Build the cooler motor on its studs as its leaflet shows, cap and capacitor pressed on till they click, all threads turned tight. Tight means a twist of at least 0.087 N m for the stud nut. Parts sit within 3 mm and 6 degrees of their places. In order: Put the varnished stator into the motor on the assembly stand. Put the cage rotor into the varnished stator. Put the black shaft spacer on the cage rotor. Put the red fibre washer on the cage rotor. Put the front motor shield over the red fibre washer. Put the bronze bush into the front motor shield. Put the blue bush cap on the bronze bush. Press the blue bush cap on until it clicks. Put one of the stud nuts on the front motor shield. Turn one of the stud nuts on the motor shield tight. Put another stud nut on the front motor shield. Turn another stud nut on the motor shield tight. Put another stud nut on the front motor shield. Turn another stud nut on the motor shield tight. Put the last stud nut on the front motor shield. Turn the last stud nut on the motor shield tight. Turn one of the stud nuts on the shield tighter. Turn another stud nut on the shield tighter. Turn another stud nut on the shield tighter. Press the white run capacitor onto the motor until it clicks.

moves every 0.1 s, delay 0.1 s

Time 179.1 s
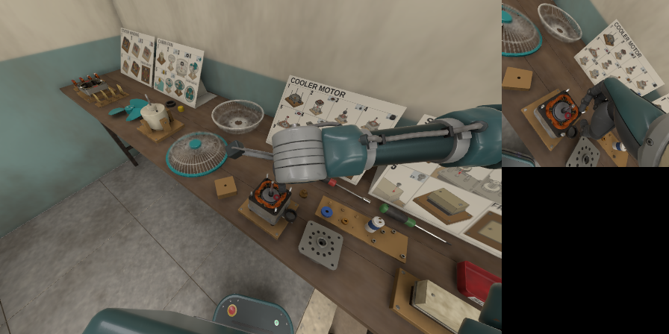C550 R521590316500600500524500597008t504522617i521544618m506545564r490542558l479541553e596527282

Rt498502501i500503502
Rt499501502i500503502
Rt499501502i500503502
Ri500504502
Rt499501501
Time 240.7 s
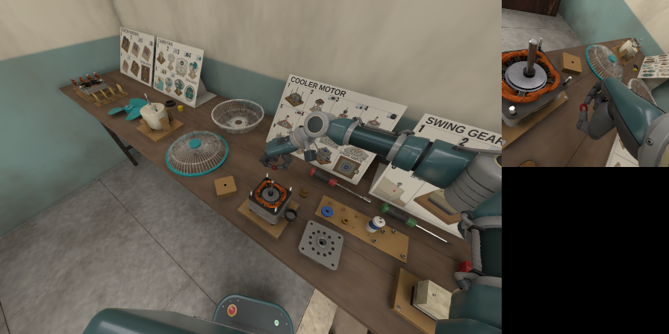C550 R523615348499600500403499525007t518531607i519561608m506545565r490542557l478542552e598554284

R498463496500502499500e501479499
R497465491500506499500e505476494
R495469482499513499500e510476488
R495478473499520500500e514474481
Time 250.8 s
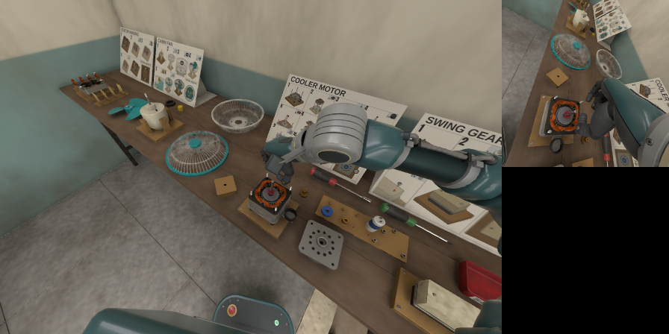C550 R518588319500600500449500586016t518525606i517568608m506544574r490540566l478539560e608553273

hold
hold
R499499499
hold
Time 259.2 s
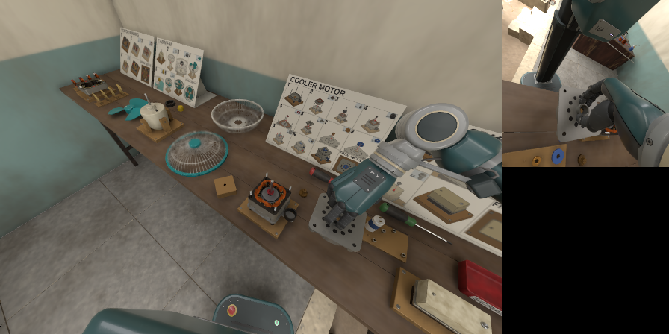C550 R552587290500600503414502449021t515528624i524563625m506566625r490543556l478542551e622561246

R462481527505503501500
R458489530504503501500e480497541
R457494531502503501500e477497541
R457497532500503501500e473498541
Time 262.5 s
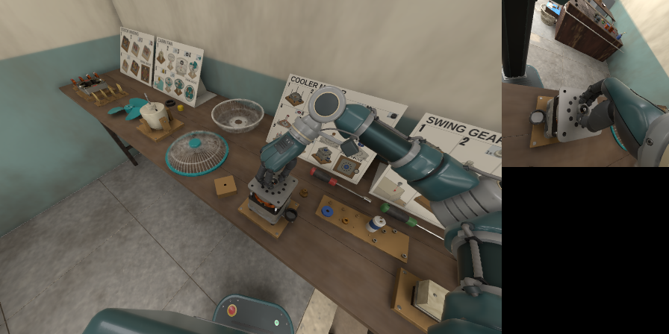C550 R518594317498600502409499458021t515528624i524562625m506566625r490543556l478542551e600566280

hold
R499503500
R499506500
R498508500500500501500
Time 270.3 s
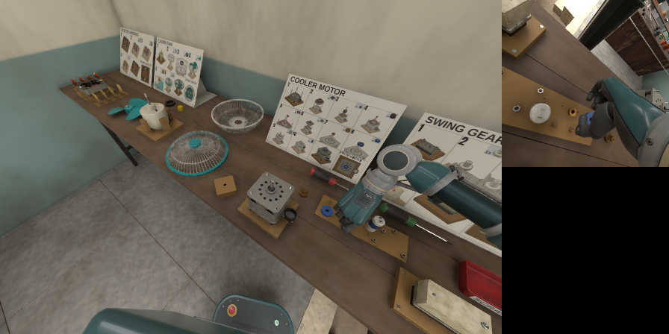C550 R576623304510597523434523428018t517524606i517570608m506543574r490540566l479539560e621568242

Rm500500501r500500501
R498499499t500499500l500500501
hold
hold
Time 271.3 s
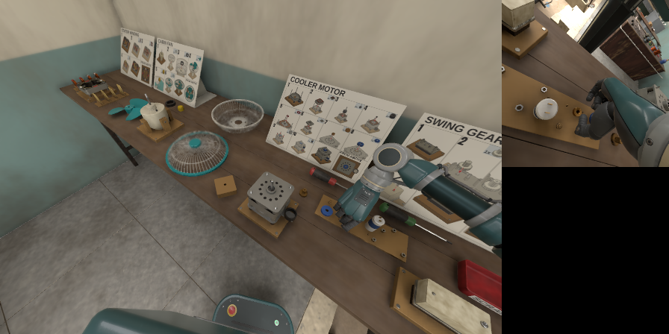C550 R578628305503600507433507426018t517524606i517570608m506543575r490540567l478539560e619571249

R499512498
R499506498
hold
hold
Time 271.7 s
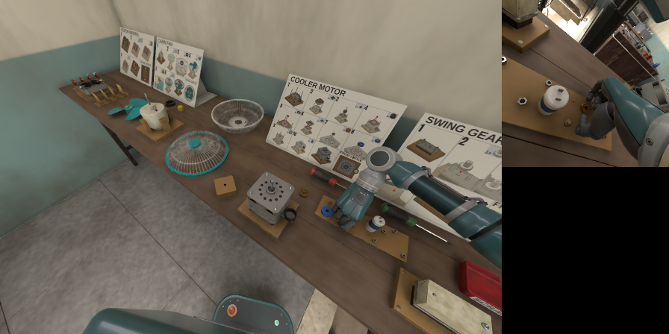C550 R579634305500600500433500426018t517524606i517570608m506543575r490540567l478539560e617575252

hold
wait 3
Rt501505500i501495500
hold
Ri501495500
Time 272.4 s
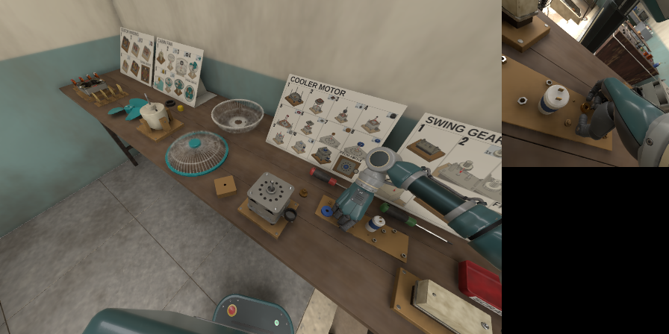C550 R579635306500600500433500426017t517524606i517569608m506543575r490540567l478539560e617575252

Ri500495500
Rt500501500i500495500
Rt500502500i500495500
Rt500503500i501495500
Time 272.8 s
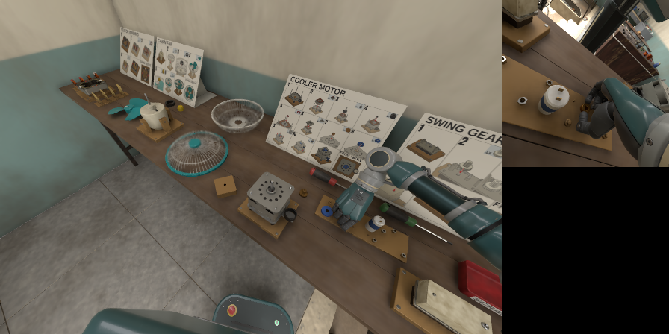C550 R579635306500600500433500426009t517529606i518562608m506543575r490540567l478539560e617575252

Ri500499500
Rt500501499i500498498m500500499r500500499l501500499
Rt501503498i501496497m500500497r500500497l501500497
hold
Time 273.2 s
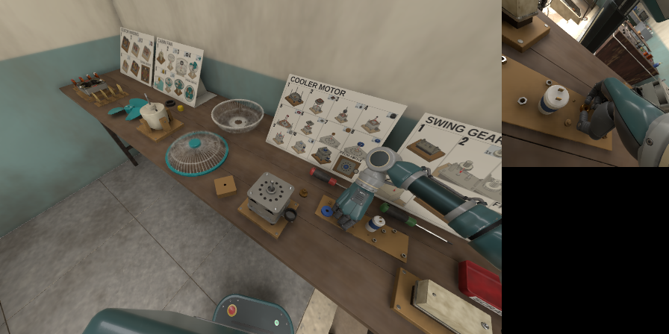C550 R579635306500600500433500426006t517530606i518560608m506543574r490540566l479539559e617575252

Rt500504498i501494498m500500497r500500497l501500497
Rm500500497r500500497l501500497
Rm500500497r500500497
Rm500500497r500500497l500500498
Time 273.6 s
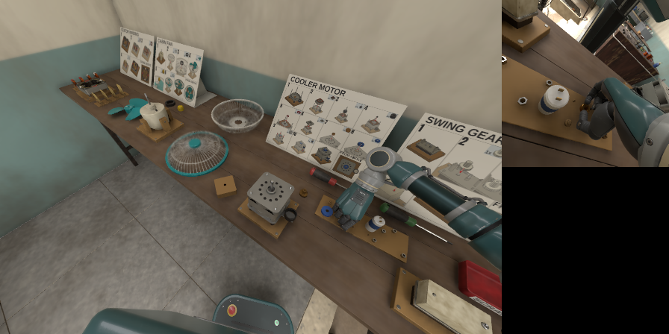C550 R579634306500600500433500426006t518531606i518561608m506543570r490540562l479539555e617575252

R499496499m500500497r500500497l500500498
R499488499
R499475500500502500500m500500497r500501497l500501498
R498461500500505500500
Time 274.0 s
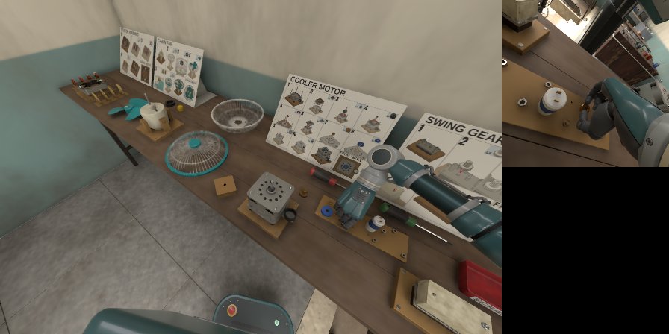C550 R579631305500600500433500426006t518531607i518561608m506543566r491540559l479539553e617574251

R492453500503507499500e507481494
R482453501507509499500m500501498r499501499l500501499
R472458502512511499500
R464464504515511499500
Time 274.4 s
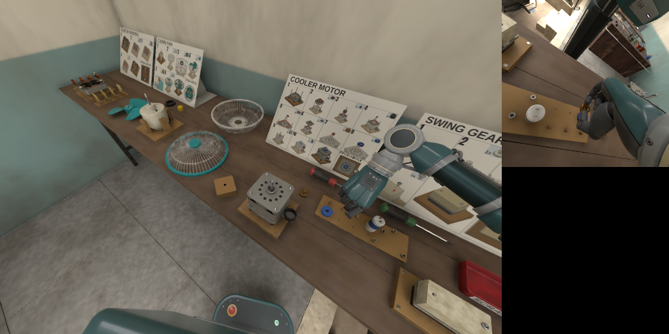C550 R574613307501600507425506434006t518531607i518561608m506544564r490541557l479541552e619567249

R459470505514511500500m500501499r500502499l500501499
R456474507512512502500
R454478508508513504500
R453481508505512506500e494498516
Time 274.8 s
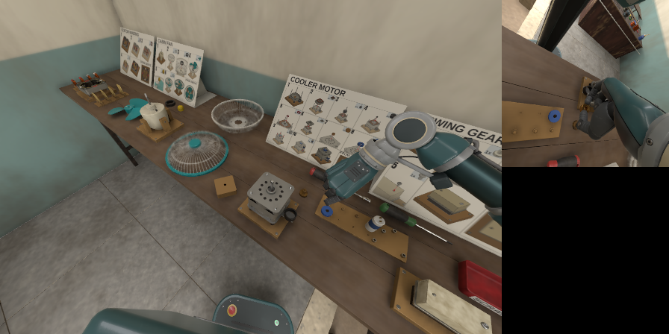C550 R557600310504596526415517451007t518531607i518561608m506545562r490543556l478542551e620564249

R452484509501512507500e491498522
R451486509497513507500
R450487510492513506500
R450489512486513504500
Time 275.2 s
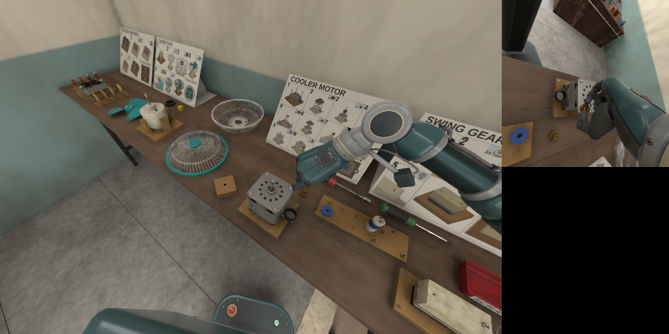C550 R537593315500597525406508468007t518531607i518561608m506545562r490543556l478542550e616564259

R455492512484512502500
R463495509485511501500
R475499505489508500500
R487503501495504500500
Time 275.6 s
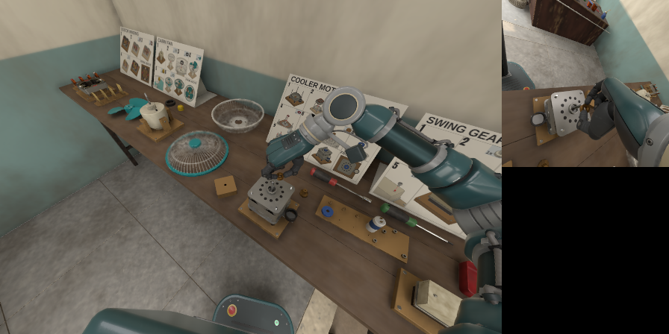C550 R520591318500600503401500483007t518531607i518561608m506545562r490543556l478542550e605564275

R495504500499502500500
hold
hold
hold
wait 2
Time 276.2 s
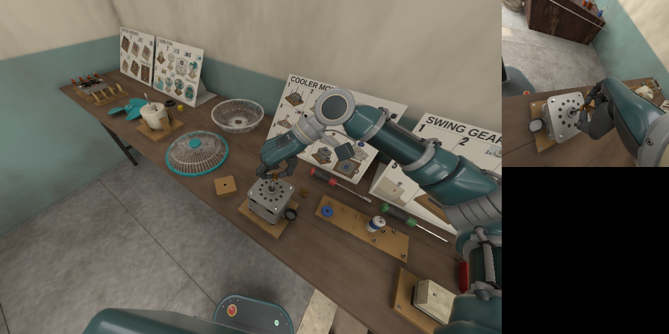C550 R518592319500600500401500486007t518531607i518561608m506545562r490543556l478542550e603565278

hold
R498502498
R496504498
R497504498
R498504499
R499503499500500500500
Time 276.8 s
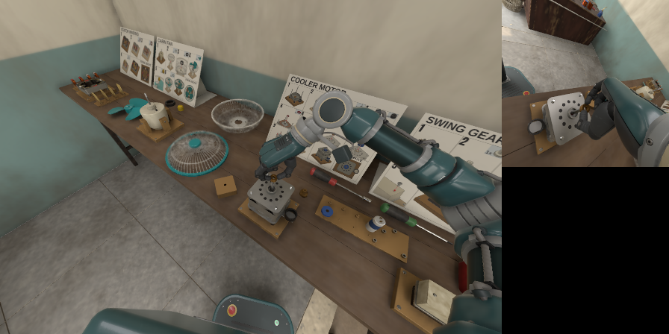C550 R517593318500600500401500486007t518531607i518561608m506545562r490543556l478542550e603565278

hold
R499499500
hold
hold
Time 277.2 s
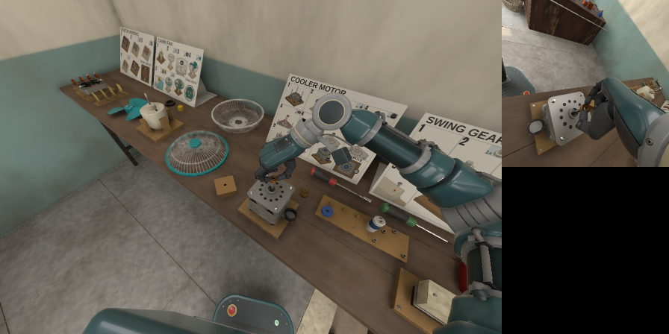C550 R517594318500600500401500486007t518531607i518561608m506545562r490543556l478542550e603566278

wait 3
R499504498
R499509498e502502497
R499516499e502506496
R499521499e501509496
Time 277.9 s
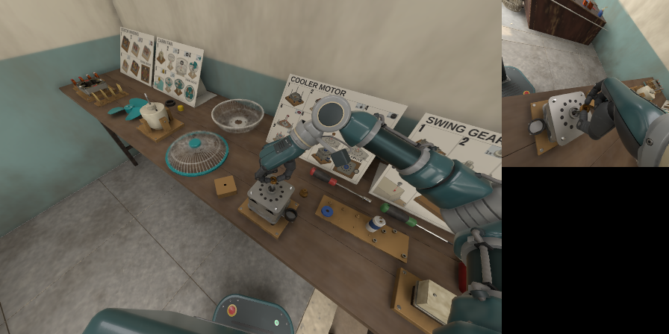C550 R517596318500600500401500486007t518531607i518561609m506545562r490543556l478542550e603566277

R499523499e501510496
R499520499
R499513499
R500507499
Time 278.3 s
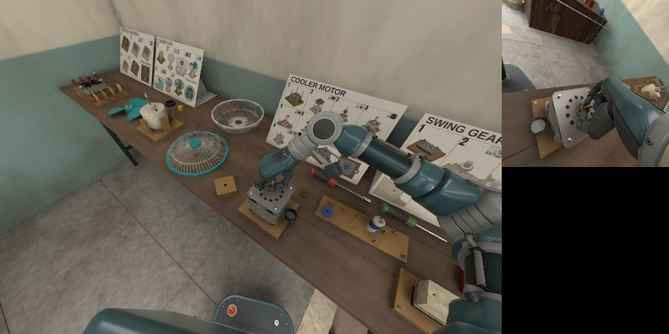C550 R517605318500600500401500486007t518531607i518561609m506545562r490543556l478542550e603570276

hold
R500502499
hold
Rt498503498i501493497
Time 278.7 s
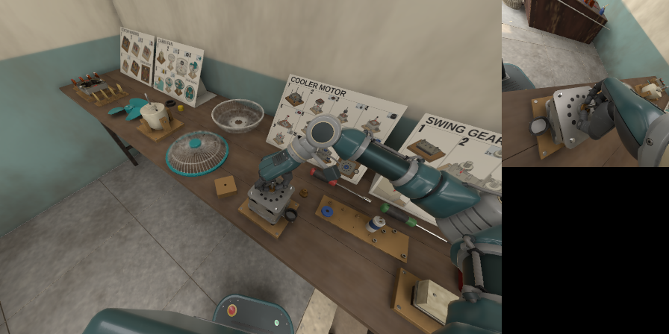C550 R517606318500600500401500486007t518531607i518561608m506545562r490543556l478542550e603571276

Rt499502499i501495498
Rt500501499i501498499
Rt500499500i500501500
Rt500498500
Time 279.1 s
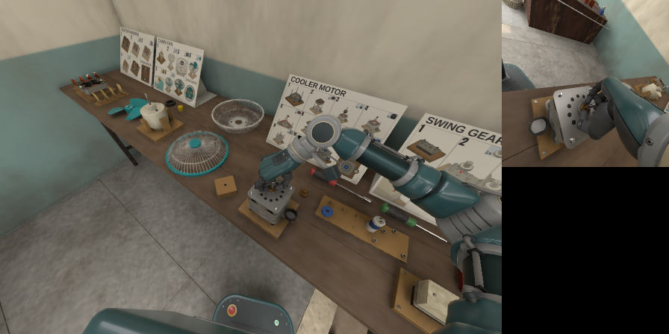C550 R517606318500600500401500486007t518531607i518561608m506545562r490543556l478542550e603571276

Rt500497500i499502500
Rt500497500i499503500
R499501499t500494501i499508500m500500502r500499501l500499501
Rt499490501i499511500m500497505r500499502l501497503
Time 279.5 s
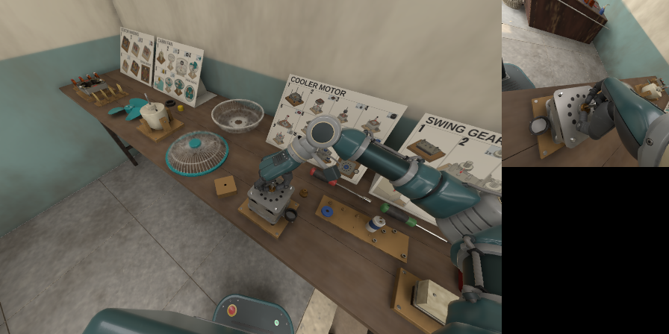C550 R517606318500600500401500486010t518529606i518563607m506545562r490543556l478542550e603571276

Rt499490501i499511500m500499507r500498506l500499504
Rt499497499i499504500m500499511r500499504l500499503
Rt500502499i500499500m500501510l500500505
Rm500500508r500498503
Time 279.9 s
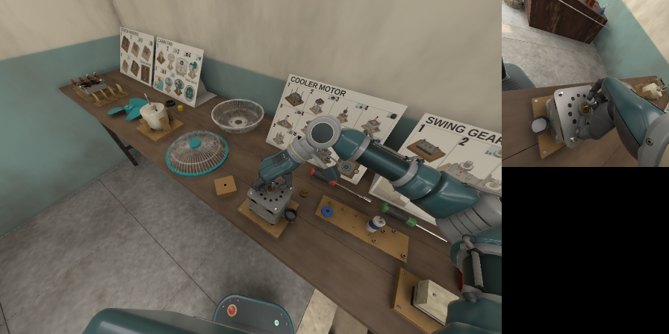C550 R517607318500600500401500486024t517519607i517574607m506543570r490541561l478540554e603571276

Rt500502500i500498500m500501506r500498503l501500504
Rm500501503r500499503
R499499499r500500502
R499495499m500501500
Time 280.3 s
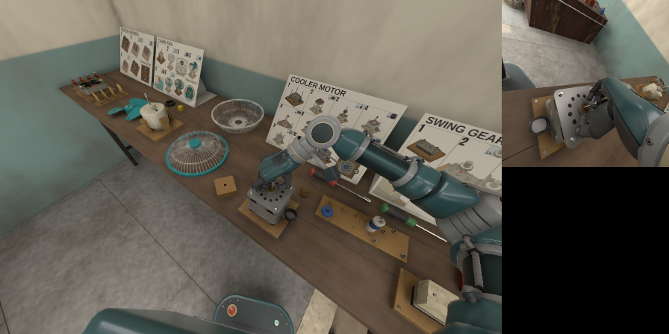C550 R517607318500600500401500486020t517522606i517572607m506544579r490539564l479539559e603571276

R499488499r500501501
R499476499m500500498r500501501
R499466499m500499497
R499465499
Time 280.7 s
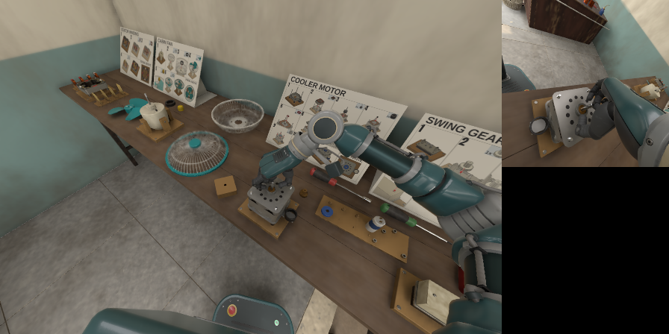C550 R517602318500600500401500486020t517523606i517572607m506545579r490540565l479540559e603569276

R499472500m500500498
R499481500m500500498
R498489499
R498495499
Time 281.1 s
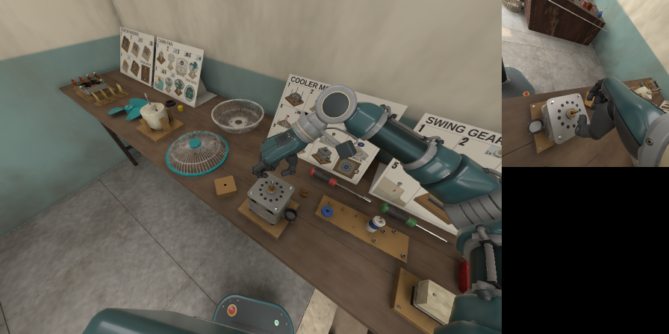C550 R518589318500600500401500486020t517523606i517571607m506544575r490540566l479540559e603564278

hold
hold
Ri500500501
Rt500498504i500503506m500499504
Rt501489513i501514515m499504522
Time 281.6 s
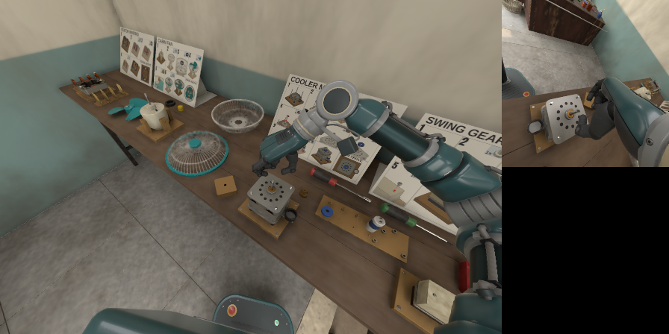C550 R517588318500600500401500486020t517523606i517572608m506544575r490540566l479540559e602563279

Rt500477517i503526516m499527543
Rt499470512i503526510m500552544
Rt500477504i506518502m501555526
Rt498489499i505508499m501535506
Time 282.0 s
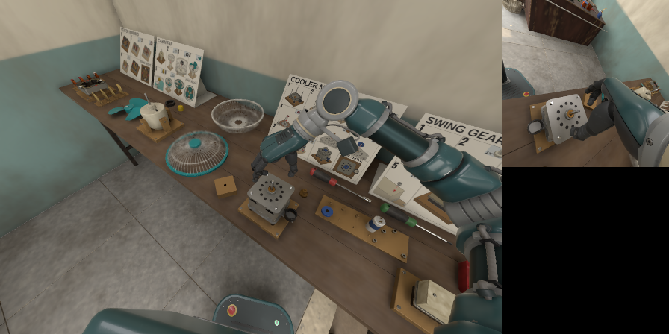C550 R517588318500600500401500486080t517495625i519601625m505580624r490540566l479540559e602563279

Rt498496499m501517500
hold
hold
R512498496507503501500t500507501i500497501m500497500e515498483
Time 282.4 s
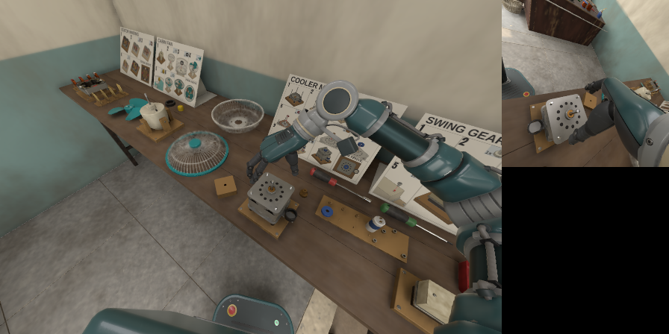C550 R517588318500600500401500486096t515488623i524606624m506606626r490540566l479540559e602563279

R526498493514506502500t500511501i500491501m500490500e530497464
R540503490517509502500t500512501i500489501m500489500
R547511490516510501500t500512500i500489500m500489500
R549517492510511500500t500512500i500490500m500489500
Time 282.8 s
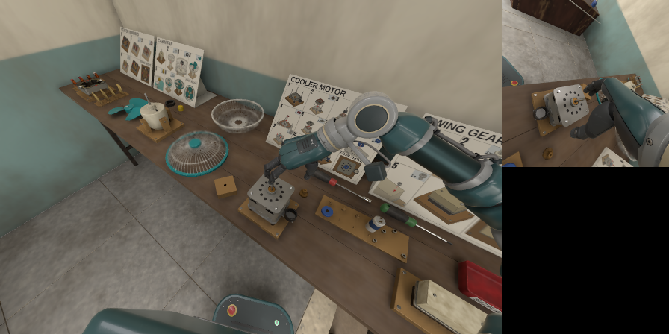C550 R530589316499598519400500496080t515500624i524595626m506596626r490540566l479540559e613562265

R548522493504511499500t500512500i500489500m500488500
R544528494501510498500t500507500i500489500m500488500
R541533494500509498500t500505500i500496500m500495500
R537538495499508498500i500496500m500496500
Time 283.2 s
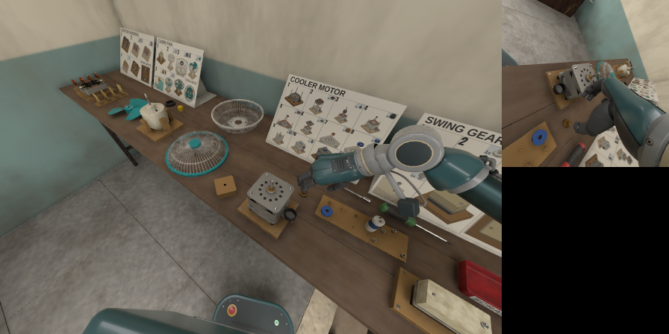C550 R550599314504597526401501511054t515512624i524582626m506582626r490540566l479540559e622564242

R534540495499507499500t500505499m500498499
R526535496500505500500t500501500m500498500
R519527497t500499500
R511517498500501500500
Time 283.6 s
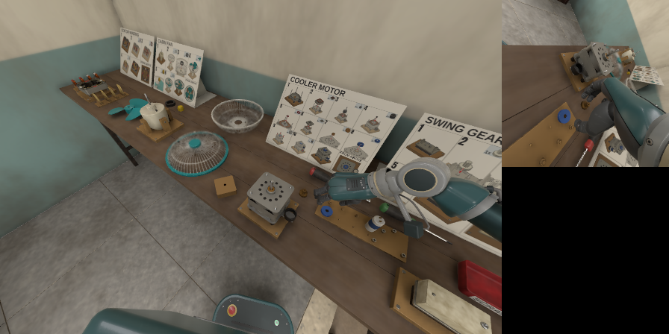C550 R564615312506597525402502520048t515516624i524579626m506579625r490540566l479540559e624564229

R506510498500501500500t500499500
R502504499
hold
hold
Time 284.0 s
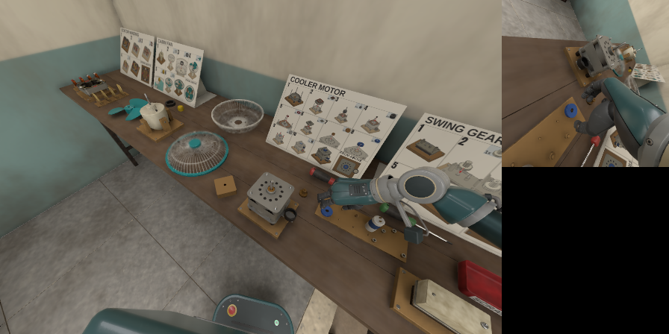C550 R567619312507597525402501520050t515514624i524579626m506579626r490540566l479540559e625564226

hold
hold
hold
hold
R498499500
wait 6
R499514504488500503500e497507519
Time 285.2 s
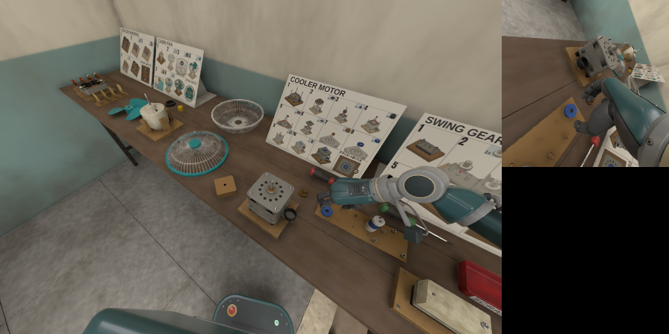C550 R567619312506597525402501520050t515514624i524579626m506579626r490540566l479540559e625564227

R499528509477500506500
R498529510481500505500
R498522503491500502500
R499513498
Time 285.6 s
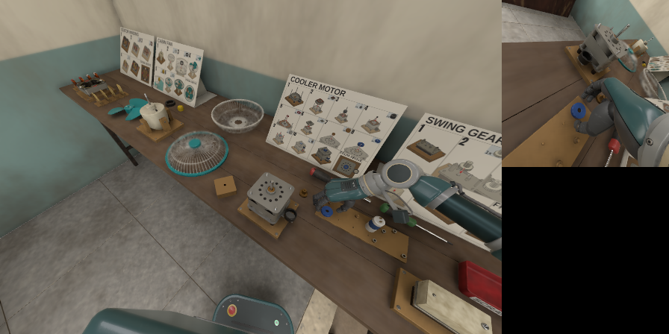C550 R566629314500600501402500520050t515514624i524579626m506579626r490540566l479540559e622570237

R499506498
R499502500500500500500
hold
hold
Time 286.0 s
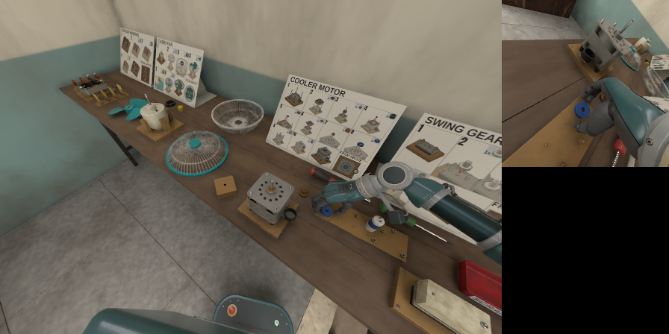C550 R567632314500600500402500520050t515514624i524579626m506579626r490540566l479540559e622571239

hold
R499501499
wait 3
R499501498m500501500
hold
Rt500500501m500501500
hold
hold
Rt500505500i500495500m500495500
hold
Ri500494500m500495500
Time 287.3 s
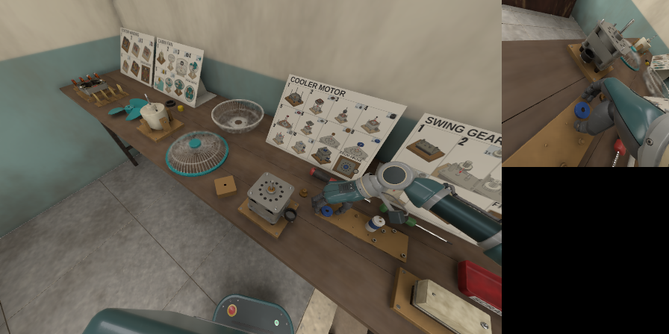C550 R567631314500600500402500520049t515515625i524578626m506579626r490540566l479540559e622571239

Rt501506500i500494500m500495500
Ri500494500m500495500
Ri500494500m500494500
Rt500507500i500494500m500494500
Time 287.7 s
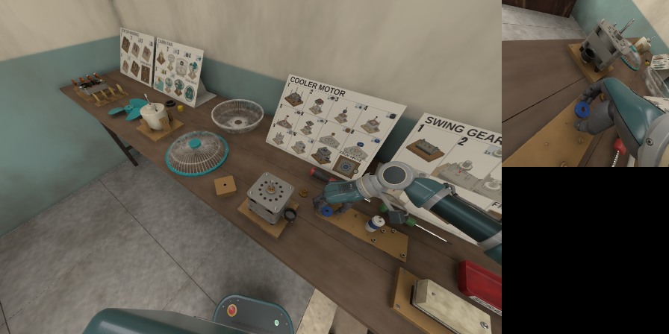C550 R567631314500600500402500520040t515516625i524570626m506572626r490540566l479540559e622571239

Ri500494500m500494500
Rt500508499i500493499m500494499
Rt500504499i500496499m500499499
Rt501513498i499496499m500497499r500500499
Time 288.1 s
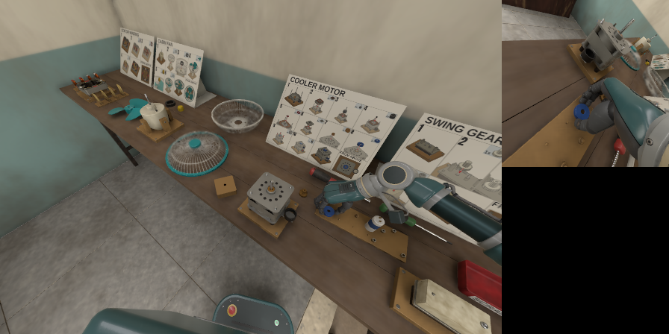C550 R567631314500600500402500520032t515518625i524564626m506566626r490540566l479540559e622571239

Rt502521496i499493498m500493498r500500497l500500497
Rt503528493i498490496m500490496
Ri498489496r500500497
Ri498488496m499489495r500500497l501501498
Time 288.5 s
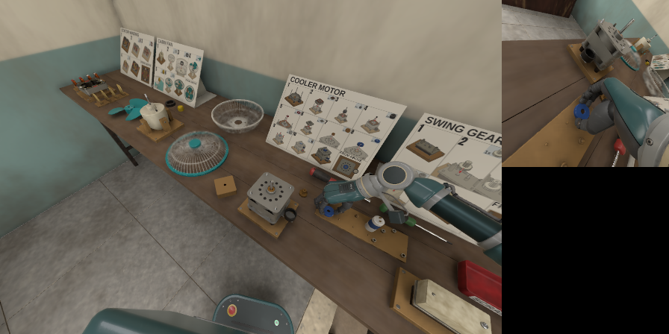C550 R567631314500600500402500520029t515520625i524563626m506565625r490540563l479540557e622571239

R499501499t502525494m499489496l501501498
Rr500500497l501501498
Rm500490496r500500497l500500498
hold
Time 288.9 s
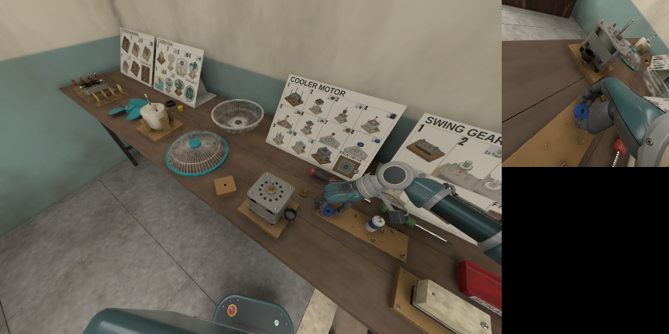C550 R567631314500600500402500520028t515520625i524563625m506565625r490540560l479541554e622571239

R499497499r500501498l500500498
R499489499
R499474499
R499459499500501500500r499501499l500501499
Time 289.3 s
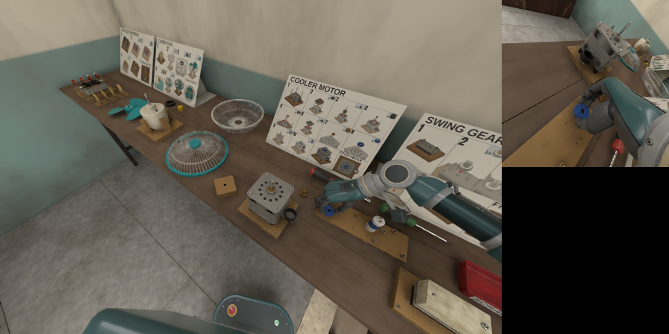C550 R567628313500600500402500520028t515521625i524563625m506565625r491541557l479541552e622570238

R496450499501501500500
R491449499503501499500
R481453500507502499500r500501499e503484499
R470459500511502499500e502488500
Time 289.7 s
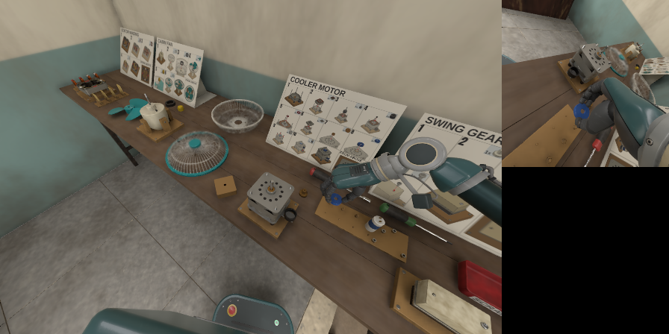C550 R565611313500600502402500522028t515521625i524563625m506565625r490542557l478542551e623565237

R461466500512502499500e500493506
R455473501511501500500
R452478503507501502500
R451482504502502503500
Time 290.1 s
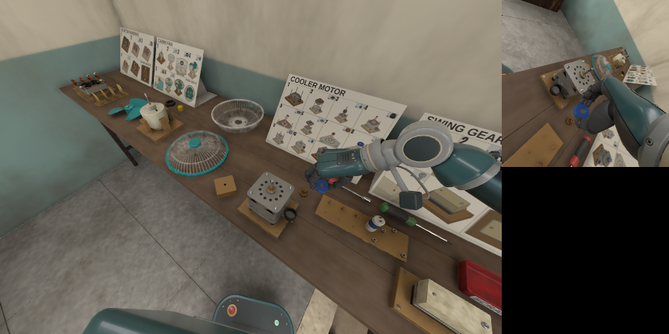C550 R548594315501598520403497524028t515521625i524563625m506565625r490542556l478542551e623561241

R450485504497502503500
R448488505491502501500
R453491505488502500500
R461495504488501499500
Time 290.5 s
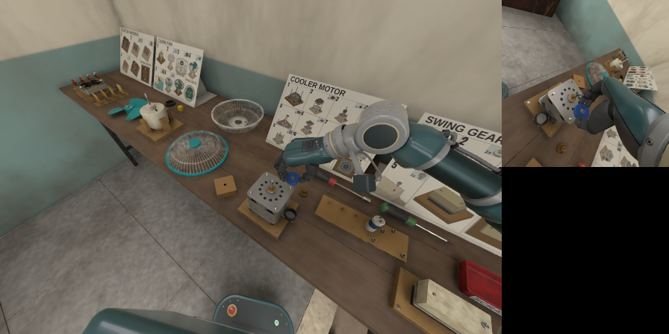C550 R526588317499599512404496527028t515521625i524563625m506565625r490542556l478542551e616562259

R474499502491501499500
R486503500495501500500
R495504499
hold
